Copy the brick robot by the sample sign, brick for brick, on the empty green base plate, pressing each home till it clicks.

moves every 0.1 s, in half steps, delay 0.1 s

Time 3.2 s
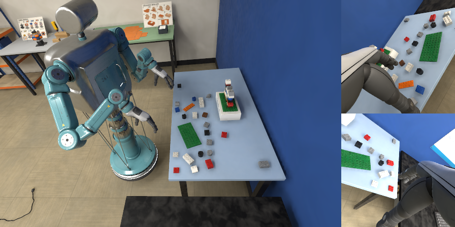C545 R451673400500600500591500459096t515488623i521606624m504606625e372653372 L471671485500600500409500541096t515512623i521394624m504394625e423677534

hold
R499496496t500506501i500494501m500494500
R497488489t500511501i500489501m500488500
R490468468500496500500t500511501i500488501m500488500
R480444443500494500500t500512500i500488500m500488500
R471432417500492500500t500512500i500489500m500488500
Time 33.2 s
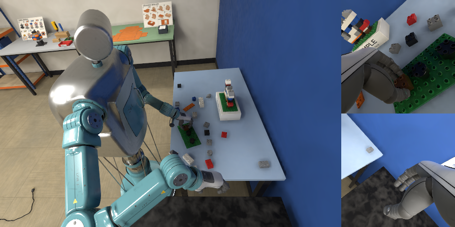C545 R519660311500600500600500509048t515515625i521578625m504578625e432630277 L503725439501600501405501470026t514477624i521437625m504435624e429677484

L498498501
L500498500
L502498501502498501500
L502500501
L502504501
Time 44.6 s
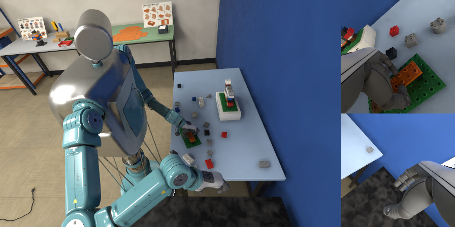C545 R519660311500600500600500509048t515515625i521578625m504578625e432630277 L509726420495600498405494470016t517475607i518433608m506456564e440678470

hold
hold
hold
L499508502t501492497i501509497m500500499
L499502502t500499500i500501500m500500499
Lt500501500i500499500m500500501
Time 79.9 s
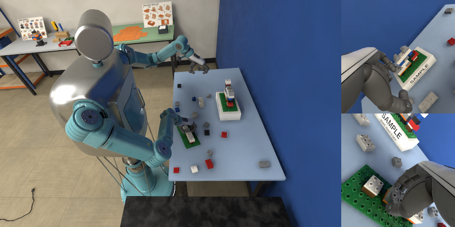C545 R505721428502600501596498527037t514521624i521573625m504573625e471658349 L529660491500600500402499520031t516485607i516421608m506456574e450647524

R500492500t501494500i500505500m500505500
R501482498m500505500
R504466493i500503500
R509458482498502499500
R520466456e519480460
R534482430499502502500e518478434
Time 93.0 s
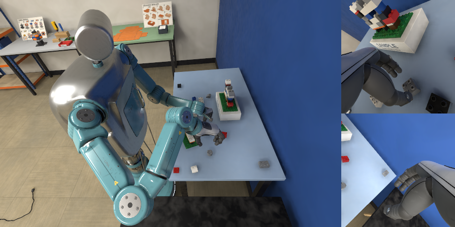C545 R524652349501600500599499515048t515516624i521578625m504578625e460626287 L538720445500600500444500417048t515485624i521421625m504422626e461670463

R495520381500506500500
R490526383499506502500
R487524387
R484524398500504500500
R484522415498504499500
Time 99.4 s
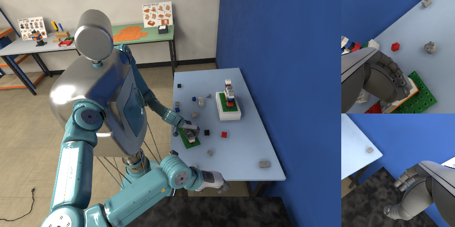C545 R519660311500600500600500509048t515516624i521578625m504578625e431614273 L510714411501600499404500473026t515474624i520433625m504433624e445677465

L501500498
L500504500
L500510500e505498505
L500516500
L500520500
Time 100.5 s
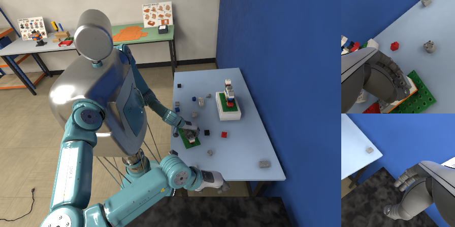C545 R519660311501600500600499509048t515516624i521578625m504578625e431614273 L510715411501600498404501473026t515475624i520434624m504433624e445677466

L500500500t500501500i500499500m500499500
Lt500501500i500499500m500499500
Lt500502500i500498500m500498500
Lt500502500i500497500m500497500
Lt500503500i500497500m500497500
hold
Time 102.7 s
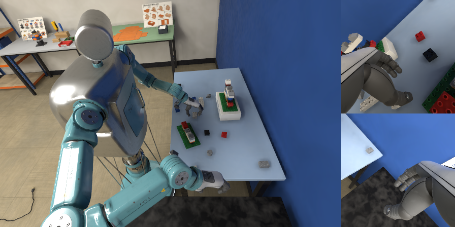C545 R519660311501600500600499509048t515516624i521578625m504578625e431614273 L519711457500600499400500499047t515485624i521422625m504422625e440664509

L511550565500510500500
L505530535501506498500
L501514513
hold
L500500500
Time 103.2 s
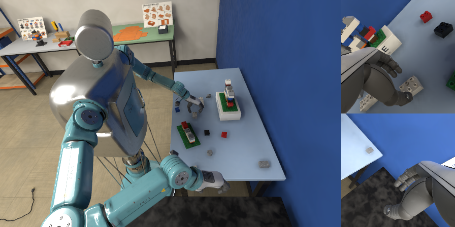C545 R519660311501600500600499509048t515516624i521578625m504578625e431614273 L521720469500600499400500507047t515485624i521422625m504422625e438661515

hold
hold
L499510498
L497520497
L497528497501500502500
L499528498t500498500i500501500m500502500
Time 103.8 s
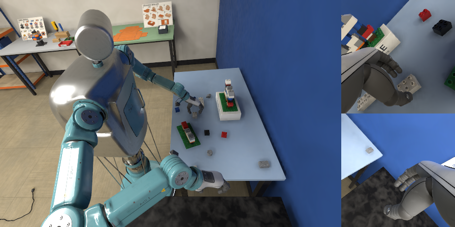C545 R519660311501600500600499509048t515516624i521578625m504578625e431614273 L520723468500600500400500506047t515485624i521422625m504422625e438662513

L500524500t500496500i500502500
L500518500t500498500e501500498
L500510500t500495500i500504500m500505500
Lm500505500
Lt500496500i500504500m500505500
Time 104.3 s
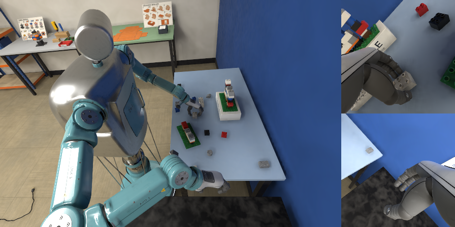C545 R519660311501600500600499509048t515516624i521578625m504578625e431613273 L520727468499600500400499506038t515480624i521426625m504427625e438663512

Lt500496500i500503500m500505500
Li500504500m500505500
Lt500497500m500505500
Lt500496500i500503501m500505500
Lt500501500i500503501m501500500
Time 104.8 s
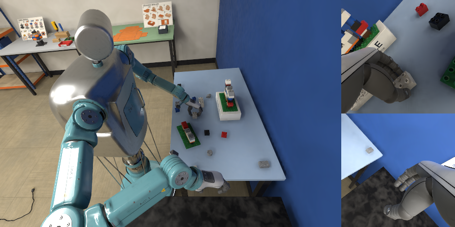C545 R519660311500600500600500509048t515516624i521578625m504578625e431613273 L520727468499600500400499506030t516477624i521431625m504433626e438663512

Li500504500
Li500506500
Lt500493499i500504499m500504499
Lt501481496i499509497m500507498
Lt502472492i499514495m500509497
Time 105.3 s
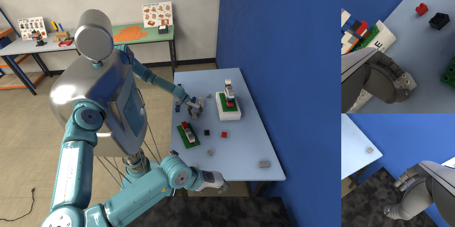C545 R519660311501600500600499509048t515516624i521578625m504578625e431613273 L520727468499600500400499506027t515477624i521434625m504434625e438663512

Lt503472492i499516495m500509497
L500494500m500510497
L497482495500498500500
L493458479500494500500i499517494m500510496
L487436457500490500500t502474491
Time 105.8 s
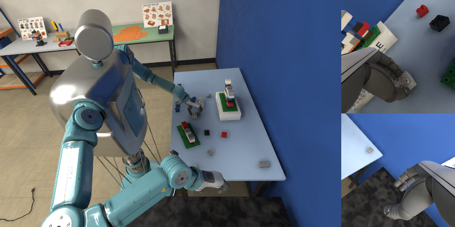C545 R519660311500600500600500509048t515516624i521578625m504578625e431613273 L519723466499600500400499505026t516475624i521434625m504434626e438663512

L478422428500484500500
L470422405500478500500
L464442391500476500500
L463468386500474500500e515546398
L464492389500474500500
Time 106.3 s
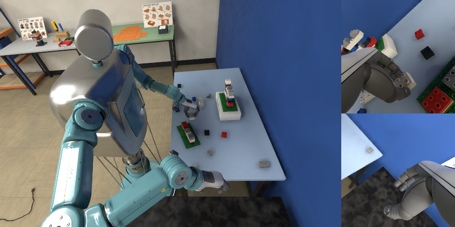C545 R519660311500600500600500509048t515516624i521578625m504578625e431614273 L511707443500600500401500486025t516475624i520434625m504434625e440672494

L466508395502476501500
L471518415502482501500
L481522441500488500500
L489520470
L495512488500498500500
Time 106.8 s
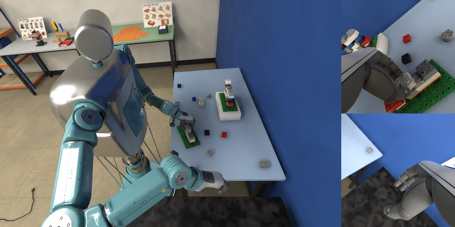C545 R519660311501600500600499509048t515516624i521578625m504578625e431614273 L505711424500600500404500471025t516475624i520434625m504434625e439678475

L499506498
hold
hold
hold
L503500503499506502500t501474492
L507502504499510502500
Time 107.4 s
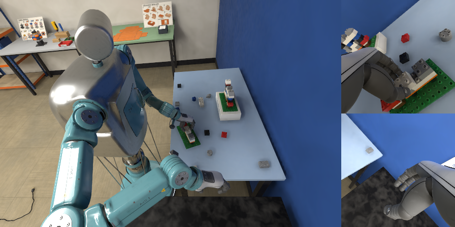C545 R519660311501600500600500509048t515516624i521578625m504578625e431614273 L505712423499600500404500471025t516475624i520434625m504434625e439678475

L507504504
L505508505
L503508505
L503508503
L502512501
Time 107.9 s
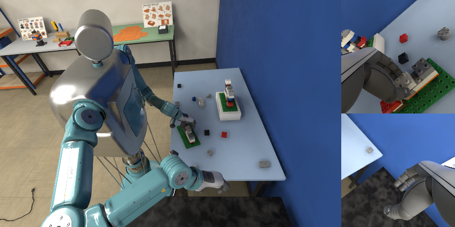C545 R519660311500600500600500509048t515516624i521578625m504578625e431614273 L506713424499600500403499475025t515475624i520434625m504434625e440677477

L500516500500502500500
L498520499
L498524501
L498522501
hold
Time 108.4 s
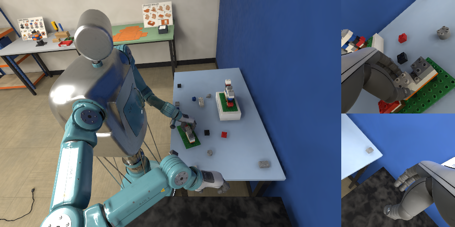C545 R519660311501600500600499509048t515516624i521578625m504578625e431613273 L507715424500600500403500476025t515475624i520435625m504435625e439677477

hold
L498508501t502480494i500512496m500506498
L498500501t501493499i500504499m500502500
Lt500501500i500499500m500499500
L498502499t500501500i500499500
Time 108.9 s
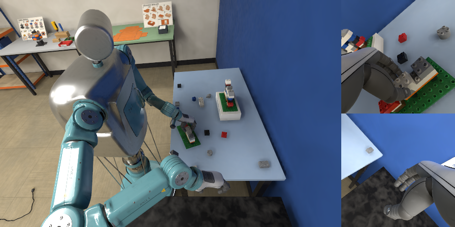C545 R519660311500600500600500509048t515516624i521578625m504578625e431614273 L507714425499600500403499476028t515477625i520434625m504434625e439677477

Lt500502500i500499500m500498500
Lt500502500i500498500m500498500
Lt500505500i500495500m500494500
Lt500503500i501494500
hold
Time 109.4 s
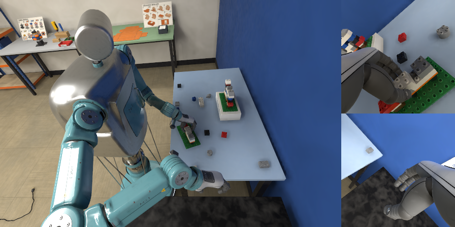C545 R519660311501600500600499509048t515516624i521578625m504578625e431614273 L506715424499600500403499476037t515481624i520428625m504428625e439677477

Lt500499500m500498500
Lt500499500
L500498500t500502500i500498500m501497500
L500494500t500504500i500496500m501495500e507498504
L500486500i500496500
L502468501m500497500
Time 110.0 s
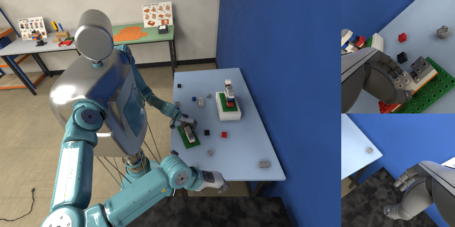C545 R519660311501600500600499509048t515516624i521578625m504578625e431614273 L506714424499600500403499476044t515483624i521424625m504423625e440677477

L504452501
L516450502500504500500
L532460503500510500500
L555478505500516500500
L573500507500520500500
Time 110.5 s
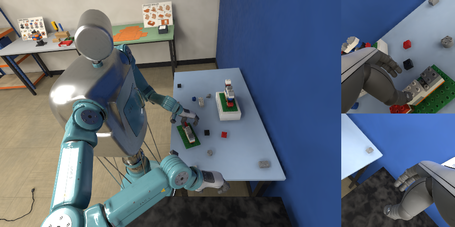C545 R519660311501600500600499509048t515516624i521578625m504578625e431614273 L511703425499600500402499481047t515484624i521422625m504421625e447676477

L583526508498524499500
L584548511499524498500e544480520
L578564511499522498500
L566570508499520498500
L544554506499514498500
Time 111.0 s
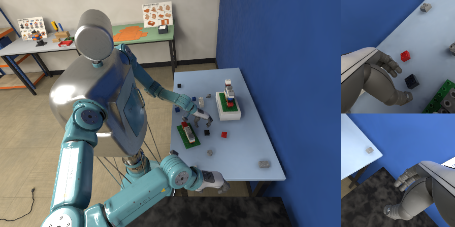C545 R519660311501600500600500509048t515516624i521578625m504578625e431614273 L533715427499600500400499502047t515484624i521422625m504421625e457671480

L522532502
hold
L502504501500502500500
hold
hold
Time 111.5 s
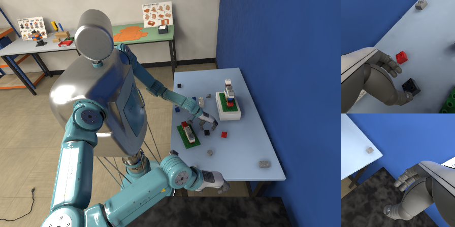C545 R519660311501600500600499509048t515516624i521578625m504578625e431614273 L536719428500600500400500506047t515484624i521422625m504421625e459671480

hold
L496510499500498500500
L494520498
L494530498
L498532499t500498500i500502500m500502500
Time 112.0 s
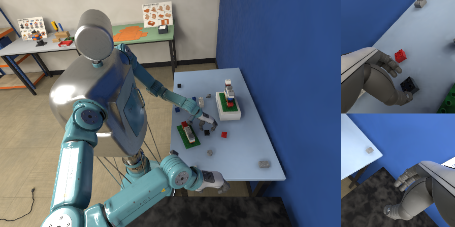C545 R519660311501600500600500509048t515516624i521578625m504578625e431614273 L536722427500600500400500505047t515484624i521422625m504421625e457671479

L498528499t500495500m500501500
L500520500t500497500m500502500
L500510500t500495500i500505500m500505500
Lt500496500
Lt500496500i500505500m500505500
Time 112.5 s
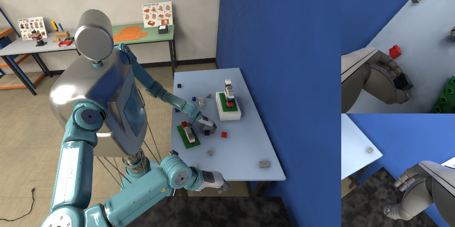C545 R519660311501600500600500509048t515516624i521578625m504578625e431614273 L535728427500600500400500505039t515480624i521426625m504425625e457672478

Lt500496500i500504500m500504500
L500500500t500496500i500504500m500504500
Lt500496500i500504500m500504500
Lt500495500i500505500m500504500
Lt500496499i500502500m500501500
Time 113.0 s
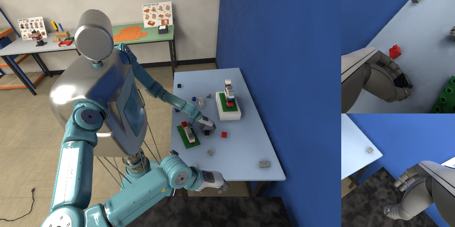C545 R519660311501600500600499509048t515516624i521578625m504578625e431614273 L535727427500600500400500505029t516475625i521432626m504431625e457672478

Lt501487497i500507498m500503499
Lt501479493i500512496m500506497
Lt502477492i500514495m500507497
Lt502476492i499515495m500508497
L500492500t502477493
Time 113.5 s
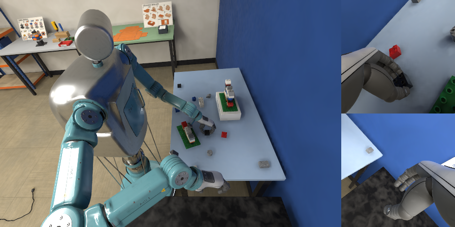C545 R519660311500600500600500509048t515516624i521578625m504578625e431614273 L535727427500600500400500505026t516473624i521432625m504431625e457672478

L496482501500498500500
L482458505500494500500
L462434510500490500500
L438418516500482500500
L417414523500476500500e458510526
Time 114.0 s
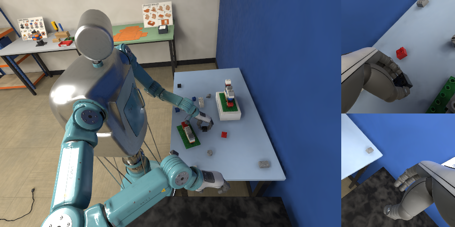C545 R519660311500600500600499509048t515516624i521578625m504578625e431614273 L528715429500600499400500498026t516473624i520432625m504432625e452673482

L404424526500472500500
L401444527501472502500
L408480525501474502500
L424514521501476502500
L449536513501484502500
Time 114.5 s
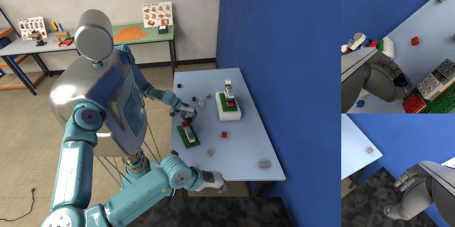C545 R519660311501600500600499509048t515516624i521578625m504578625e431614273 L505705436500600499403500474026t516473624i520432625m504432625e437676486

L473544507502492501500
L489536503
L496520501e498498508
L500508500
hold
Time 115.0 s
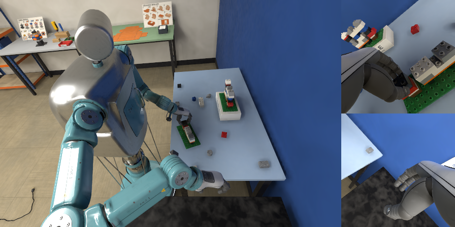C545 R519660311501600500600499509048t515516624i521578625m504578625e431614273 L501712437500600500404500471026t516473624i520432625m504432625e433676487

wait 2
L500502500
L499506502
L501508504500502500500
L503508505
L503508505
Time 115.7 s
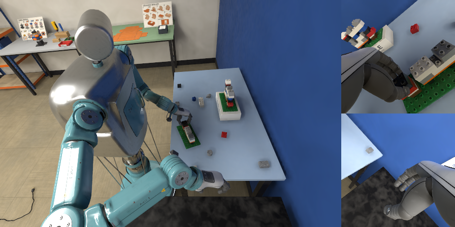C545 R519660311501600500600499509048t515516624i521578625m504578625e431614273 L501713437500600500404500472026t516473624i520432625m504432625e432676488

L503508505
L501510502
L498514499
L498518499
L498520499
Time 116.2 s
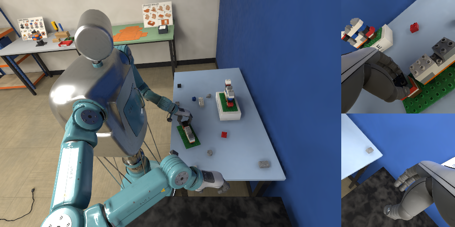C545 R519660311501600500600499509048t515516624i521578625m504578625e431614273 L502715438501600500404501472026t515473624i520432625m504432624e432676488

L498516499
L498516499499500502500
hold
hold
L498508499t501488497i500508498m500504499
L498502499t501500500i500501500m500501500
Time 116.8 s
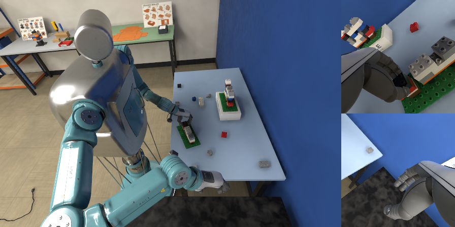C545 R519660311501600500600499509048t515516624i521578625m504578625e431614273 L502715438501600500404501472026t515473624i520432625m504432624e432676488

L498500499t500501500i500499500m500499500
Lt500501500i500499500m500498500
Lt500501500i500498500m500498500
Lt500502500i500498500m500497500
Lt500504500i500497500m500497500
Lt500503500m500498500
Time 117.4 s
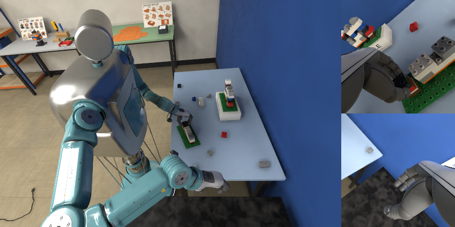C545 R519660311501600500600499509048t515516624i521578625m504578625e431614273 L501715438500600500404500472032t515476624i520429625m504428625e432676488

Lt500503500
Lt500504500i500498500m500498500
L500492500t500506500i501495500m500495500
L501480498
L506462493
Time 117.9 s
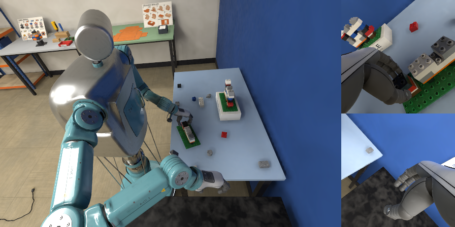C545 R519660311501600500600499509048t515516624i521578625m504578625e431614273 L501714438500600500404500472043t515482624i521424625m504424625e432676488

L512450485500502500500
L525458463500506500500
L541474441500508500500
L555490420500510500500e565500435
L564496410500512500500e571492428
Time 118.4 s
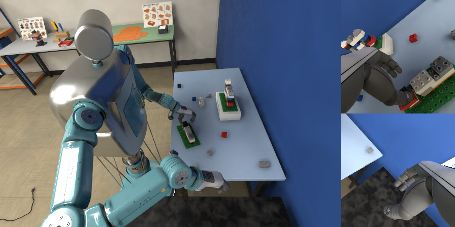C545 R519660311501600500600500509048t515516624i521578625m504578625e431614273 L508705428500600500403500476047t515484624i521422625m504422625e443677477

L566500404500512500500
L566502404498514499500
L566520404498514499500
L566538404498514499500e568464440
L559556412498512499500e577454455
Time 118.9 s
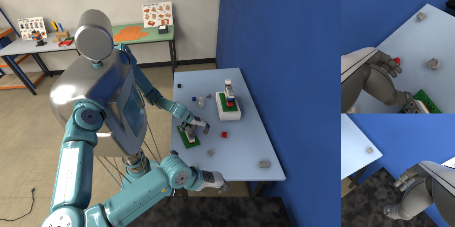C545 R519660311501600500600499509048t515516624i521578625m504578625e431614273 L525708403499600500401499487047t515484624i521422625m504422625e460671457

L551564429498510499500e571450461
L533552455e545464471
L516530478e521480483
L506514491e507494496
Le502498501
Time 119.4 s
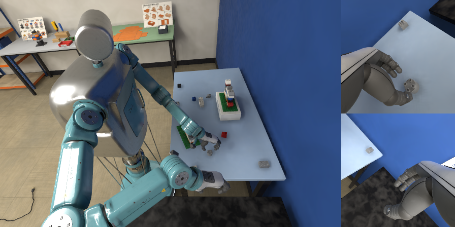C545 R519660311501600500600499509048t515516624i521578625m504578625e431614273 L534719390499600500400499493047t515484624i521422625m504422625e471662450

hold
hold
hold
L498512499501502498500
L498522499502504499500e504496499
L498530499e511492499
